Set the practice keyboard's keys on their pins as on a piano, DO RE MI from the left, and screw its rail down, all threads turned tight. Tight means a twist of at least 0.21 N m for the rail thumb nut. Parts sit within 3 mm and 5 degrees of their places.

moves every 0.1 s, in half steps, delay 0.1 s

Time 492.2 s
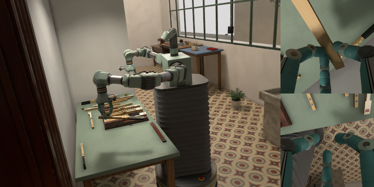C518 R467639772500600500546500589032t500476647i520512647m479512646e507588829 L434641580500599489492489401011t500519645i506491641m495491641e503590572

R482488438512548492500 L530496583485570503500
R481488439513558490500 L530498583485568506500
R482490440513562488500 L530498583485568506500
R484490445512562486500 L530496583487568510500
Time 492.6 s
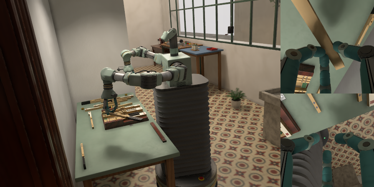C518 R464638763505600506565493576032t500476647i520512647m479512646e496584821 L438640594492598481455479413011t500519645i506491641m495491641e505589571

R484490445510564485500 L530496583487570510500
R484490447510564485500 L531496584488570511500
R483492446509564484500 L532496582490570512500
R483490446507562482500 L531496581491568513500
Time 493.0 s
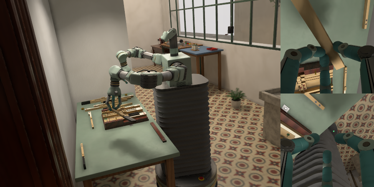C518 R462637754515598508586482548032t500476647i520512647m479512646e485583811 L442640607479595479427470439011t500519645i506491641m495491641e505589570

R483492446506562481500 L531496581493568515500
R484490447503564481500 L531498581493568515500
R483490449503564481500 L531496581494568516500
R485490450500564482500 L529496580497568516500
